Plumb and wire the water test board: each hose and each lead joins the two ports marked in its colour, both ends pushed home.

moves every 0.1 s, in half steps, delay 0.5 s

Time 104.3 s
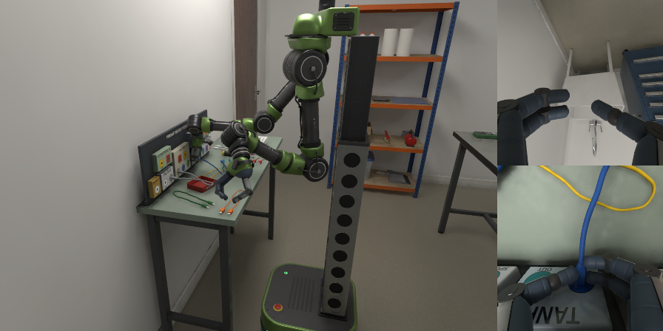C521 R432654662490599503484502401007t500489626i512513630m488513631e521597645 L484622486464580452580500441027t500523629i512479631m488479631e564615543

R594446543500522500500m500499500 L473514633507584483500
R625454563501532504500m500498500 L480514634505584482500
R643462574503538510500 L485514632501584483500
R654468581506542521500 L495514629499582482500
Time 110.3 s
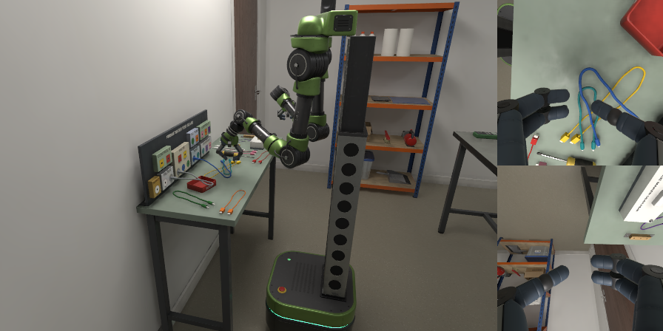C521 R565620760503580560400499506027t500478629i512521631m488521630e594615668 L478648640500600502400500505027t500523629i512479631m488479631e552616577

hold
hold
L502512499498504501500t500495500i500505500m500505500
L502524499498508501500
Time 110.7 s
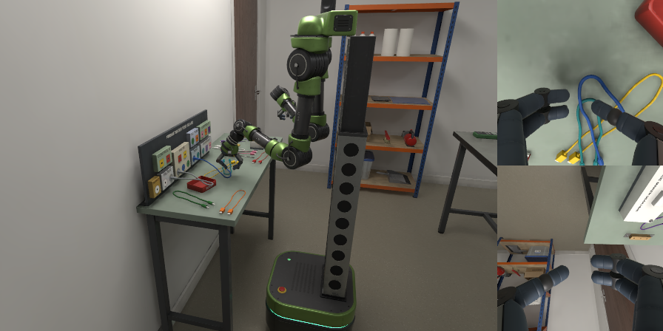C521 R565620760503580560400499506027t500478629i512521631m488521630e594615668 L478658639500600502400500505027t500523629i512479631m488479631e554616575

L501538498500512500500t500498500i500502500m500501500
L501542498500514500500t500495498i500504498m500504498
L501542498500514500500t500499500i500501500m500501500
L499536498501512502500t500496498i500504499m500504499
L499524498t500501501i500500501m500500501
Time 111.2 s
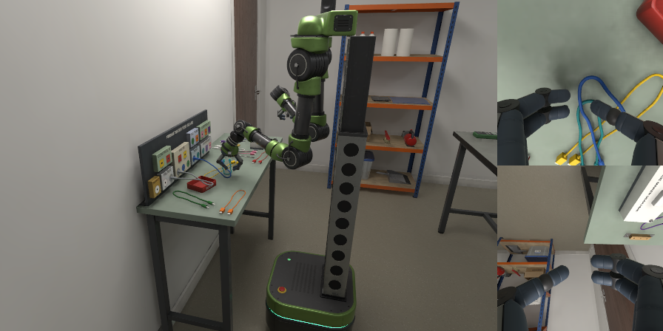C521 R565620760503580560400499506027t500478629i512521631m488521630e594615668 L478660639500600501400500507020t500519629i512482631m488482631e554616574

hold
hold
Lt500502502
Lt500503502
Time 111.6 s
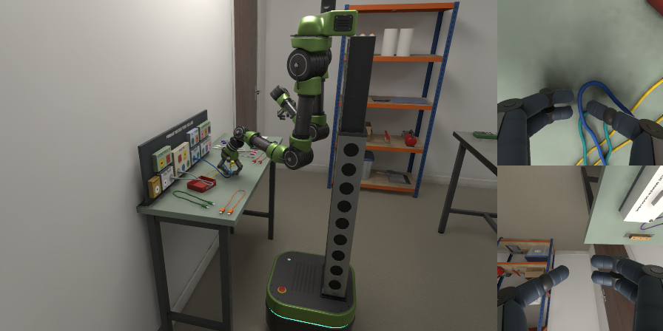C521 R565620760503580560400499506027t500478629i512521631m488521630e594615668 L478667639500600501401500515015t500516628i512484630m488485630e555616573

Lt500503503i500498501
Lt500497502i500504500m500505500
hold
L503504497499500498500t500496501i500505500m500505500
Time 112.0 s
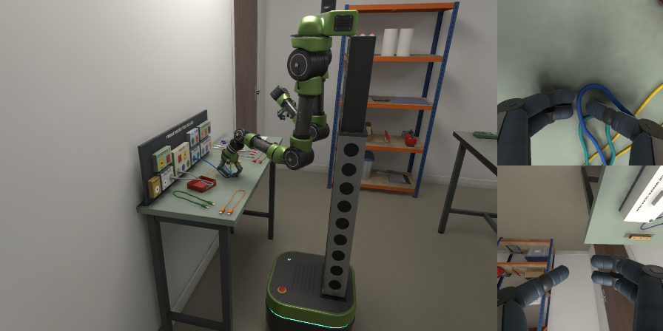C521 R565620760503580560400499506027t500478629i512521631m488521630e594615668 L478668639500600502401499516013t500515628i512485630m488485630e555616573

Lt500496501i500505500m500505500
Lt500496501i500505500m500505500
Lt500496501i500505500m500505500
Lt500496501i500505500m500505500
Lt500501500i500506499m500506499
Lt500499500i500502499m500502499
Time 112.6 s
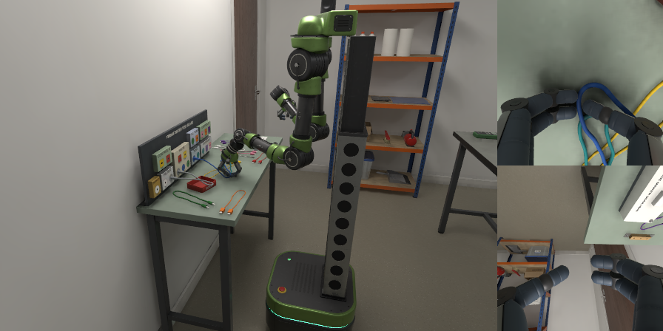C521 R565620760503580560400499506027t500478629i512521631m488521630e594615668 L478668639500600502401499516003t500510628i512490631m488490631e555616573

Lt500496498i500503498m500503498
Lt500493497i500505497m500505497
Lt500491495i500506496m500507496
L503506497
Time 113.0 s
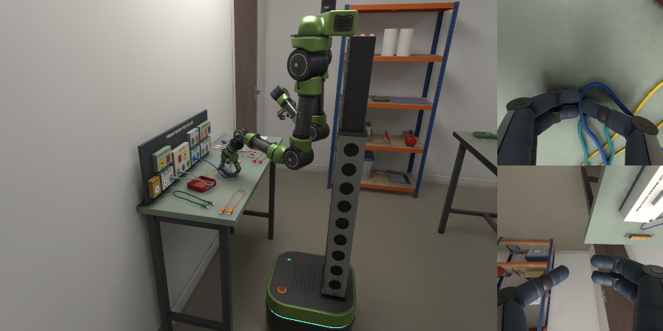C521 R565620760503580560400499506027t500478629i512521631m488521630e594615668 L478668639500600502401499516000t500510630i512492632m488493632e555616573

hold
hold
hold
L501502498500490500500
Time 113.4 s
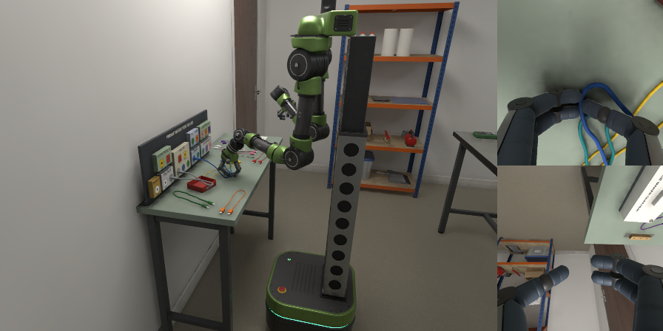C521 R565620760503580560400499506027t500478629i512521631m488521630e594615668 L478668639500600502401500516000t500509629i512493631m488493631e555616573

L499498496500470500500
L498494494500464500500
L498494494500474500500
L499496498500488500500
hold
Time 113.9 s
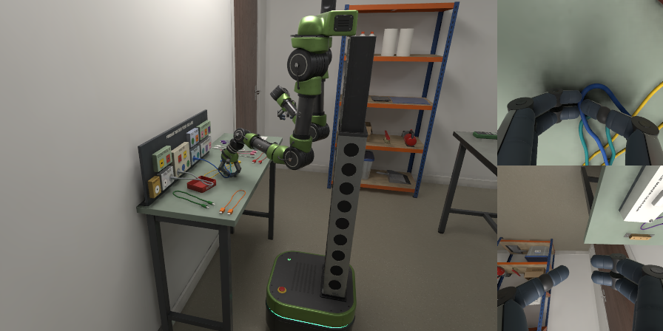C521 R565620760503580560400499506027t500478629i512521631m488521630e594615668 L478668639500600502401500516000t500509629i512493631m488493631e555616573

hold
hold
hold
Lt500495497i500504498m500504497
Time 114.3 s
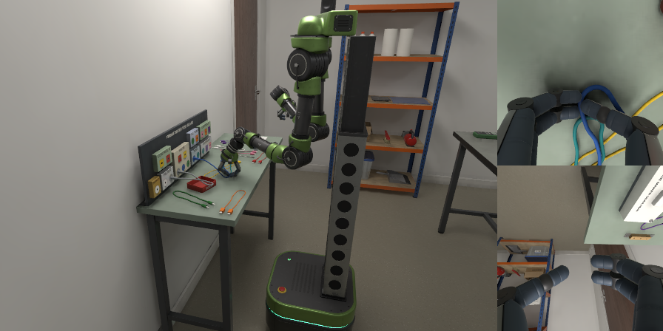C521 R565620760503580560400499506027t500478629i512521631m488521630e594616668 L477668639500600502400500500000t500509629i512493631m488493631e554616575

Lt500503499i500495499m500495498
Lt500513500i500486499m500485499
Lt500517501i500483500m500483500
Lm500486501
Lm500493500
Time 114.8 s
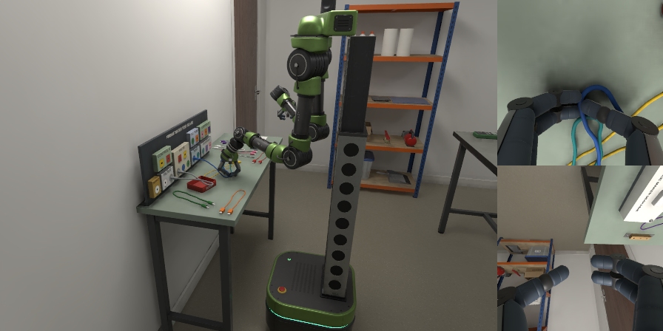C521 R565620760503580560400499506027t500478629i512521631m488521630e594615668 L477668639500600501400500499000t500509629i512493631m488493631e554616575

hold
hold
hold
hold
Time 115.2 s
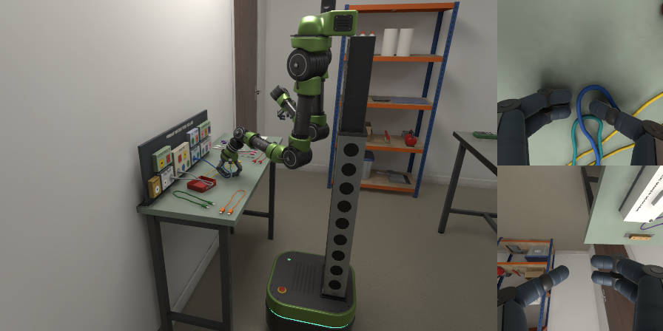C521 R565620760503580560400499506027t500478629i512521631m488521630e594615668 L477668639500600501400500499029t500524629i512477631m488478631e554616575

L501498498
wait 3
L502490499
L502476499
L502458499
L502442499
L501444498
L501462498
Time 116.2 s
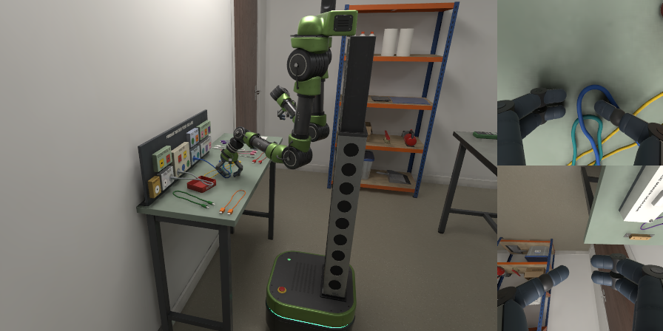C521 R565620760503580560400499506027t500478629i512521631m488521630e594615668 L477668639500600501400500499034t500526630i512475631m488475630e554616575

hold
hold
hold
hold
